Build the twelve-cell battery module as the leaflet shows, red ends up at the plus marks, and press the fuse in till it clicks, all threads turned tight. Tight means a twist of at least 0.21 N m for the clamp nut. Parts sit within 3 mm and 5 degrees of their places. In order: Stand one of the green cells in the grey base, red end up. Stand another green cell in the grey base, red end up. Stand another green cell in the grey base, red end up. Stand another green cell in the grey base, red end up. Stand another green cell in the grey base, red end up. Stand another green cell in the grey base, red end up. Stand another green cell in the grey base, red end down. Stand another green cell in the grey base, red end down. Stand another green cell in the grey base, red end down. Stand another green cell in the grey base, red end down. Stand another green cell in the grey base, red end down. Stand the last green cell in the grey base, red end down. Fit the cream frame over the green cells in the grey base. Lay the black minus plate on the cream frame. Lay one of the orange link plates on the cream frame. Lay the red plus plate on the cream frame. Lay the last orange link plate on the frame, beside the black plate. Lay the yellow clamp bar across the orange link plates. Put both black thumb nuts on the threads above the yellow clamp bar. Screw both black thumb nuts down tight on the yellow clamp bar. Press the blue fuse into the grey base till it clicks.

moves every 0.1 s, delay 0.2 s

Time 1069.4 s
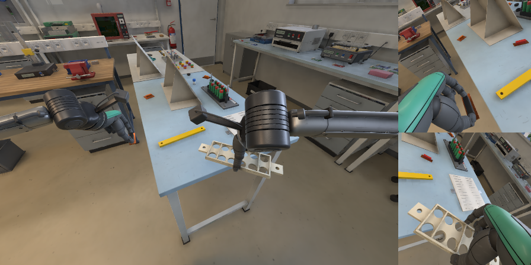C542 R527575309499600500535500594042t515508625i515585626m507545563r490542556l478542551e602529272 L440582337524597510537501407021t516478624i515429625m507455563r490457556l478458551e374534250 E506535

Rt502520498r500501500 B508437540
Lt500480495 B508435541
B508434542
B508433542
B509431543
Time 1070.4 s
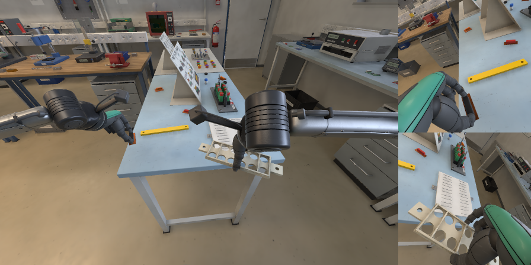C542 R527575309499600500535500594042t516508625i515585626m507545563r490543556l478542551e601529272 L440582337524597510537501407021t515478624i515429625m507455563r490457556l478458551e373534250 E506535

B509427546
B510427546
B510427546
B509427546
B509427546
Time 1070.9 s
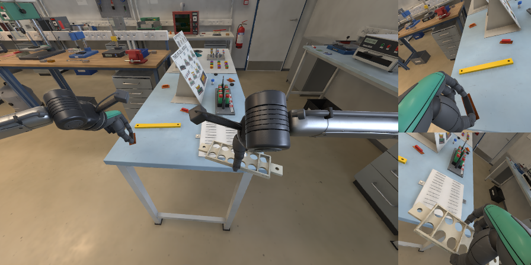C542 R527575309499600500535500594042t516508625i515585626m507545563r490543556l478542551e601529272 L439582337524597510537501407021t516478624i515429625m507455563r490457556l478458551e373534250 E506535

B509427546
B509428546
B509429545
B509430544
B509431543
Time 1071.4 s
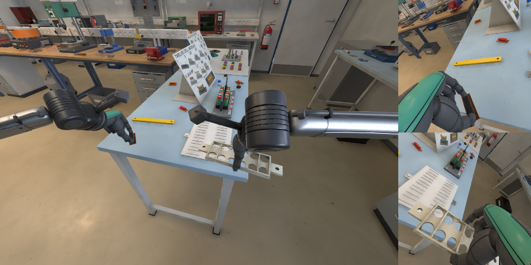C542 R527575309499600500535500594042t516508625i515585626m507545563r490543556l478542551e601529272 L439582337523597510537501407021t516478624i515429625m507455563r490457556l478458551e372534250 E506535

L500500500 B508432543
B508433542
B508435541
B508437540
B507439539
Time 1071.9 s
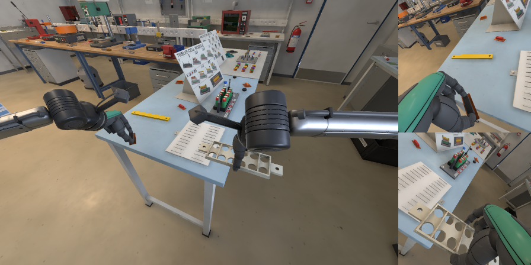C542 R527575309499600500535500594042t516508625i515585626m507545563r490543556l478542551e601529272 L440582337524597510537501407021t516478624i515429625m507455563r490457556l478458551e373534250 E506535

Rt500520498 B507441537
B507442536
B507444535
B506447533
B505450532
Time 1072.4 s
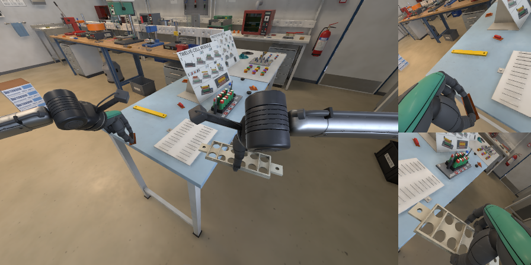C542 R527575309499600500535500594042t515508625i515585626m507545563r490543556l478542551e601529272 L440582337524597510537501407021t516478624i515429625m507455563r490457556l478458551e373534250 E506535

B505452531
B505455529
B505457526
B504460525
B504463523
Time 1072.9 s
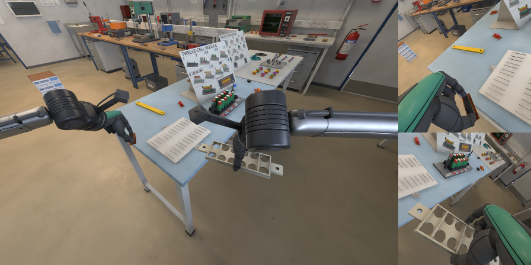C542 R527575309499600500535500594042t515508625i515585626m507545563r490543556l478542551e602529272 L440582337523597510537501407021t516478624i515429625m507455563r490457556l478458551e374534249 E506535

B504466521
B503469520
B503472518
B503475515
B502479513
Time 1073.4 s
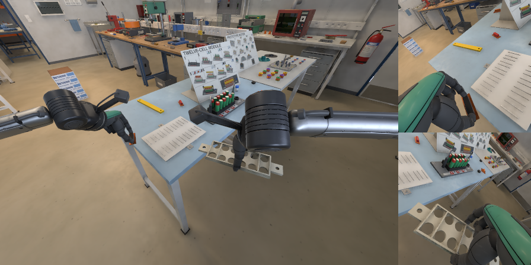C543 R527575309499600500535500594042t515508625i515585626m507545563r490543556l478542551e602529272 L439582337523597510537501407021t516478624i515429625m507455563r490457556l478458551e374534249 E506535

B501482511
B501485509
B501489507
B501493505
B501495503
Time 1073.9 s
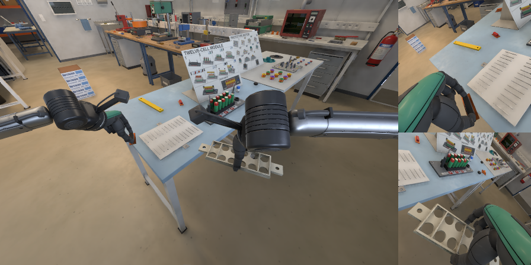C542 R527575309499600500535500594042t515508625i515585626m507545563r490543556l478542551e603529273 L439582337523597510537501407021t516478624i515429625m507455563r490457556l478458551e375534248 E506535

B501497502
B503495504
B508489508
B514482513
B518475517
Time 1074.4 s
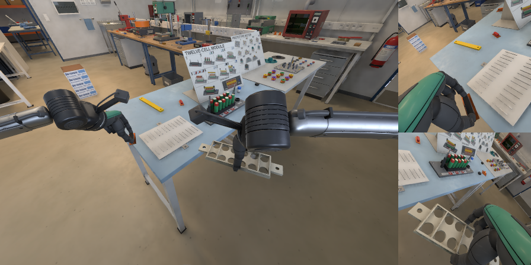C542 R527575309500600500535500594042t515508625i515585626m507545563r490543556l478542551e604529273 L440582337524597510537501407021t516478624i515429625m507455563r490457556l478458551e376534248 E506535

B523468522
B527463526
B531459529
B534454533
B538450536
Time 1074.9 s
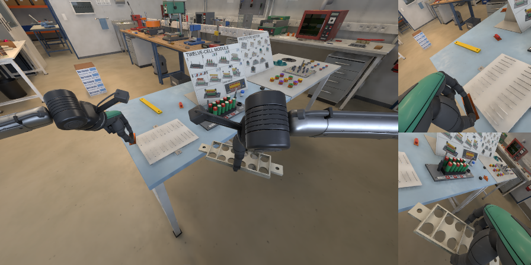C542 R527575309499600500535500594042t515508625i515585626m507545563r490543556l478542551e602529271 L440582337524597510537501407021t516478624i515429625m507455563r490457556l478458551e374534248 E506535

B540448537
B541446538
B542444540
B543444541
B542445540
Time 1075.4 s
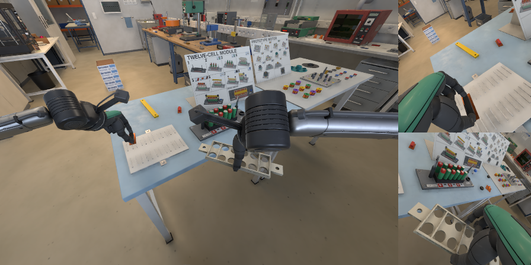C543 R527575309499600500535500594042t515508625i515585626m507545563r490543556l478542551e601529270 L440582337524597510537501407021t516478624i515429625m507455563r490457556l478458551e373534248 E506535

B541446538
B539448537
B537451535
B534455532
B530459529
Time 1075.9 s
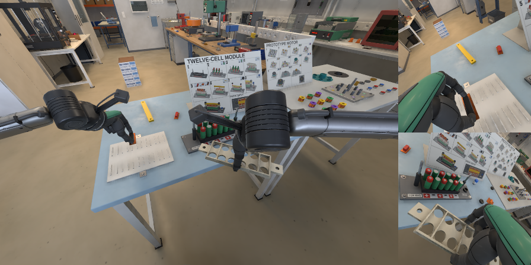C543 R527575309499600500535500594042t515508625i515585626m507545563r490543556l478542551e601529270 L439582337523597510537501407021t516478624i515429625m507455563r490457556l478458551e373534248 E506535

B526464525
B522470521
B517477516
B512483512
B507490507
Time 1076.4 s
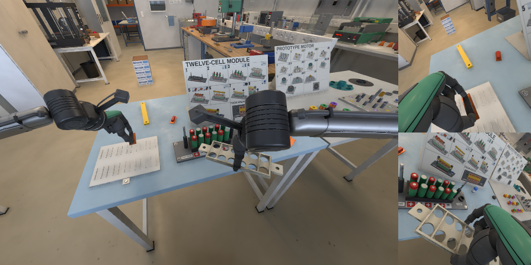C543 R526575309499600500535501594042t515508625i515585626m507545563r490543556l478542551e602529271 L439582337523597510537501407021t516478624i515429625m507455563r490457556l478458551e374534248 E506535

hold
hold
R494498507500496500500
R491497519500492500500 Lt501479495
R487497529500487499500
